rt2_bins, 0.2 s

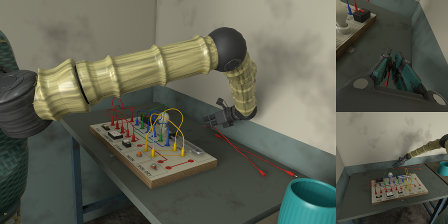R 890 -416 79, 35 78 -52, 91 -41 0, 10. Base. Camera -362 -818 566, 85 42 -33, 46 -89 5

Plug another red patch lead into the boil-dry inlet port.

0 124 124 144 86 147 130 243 128 128 128
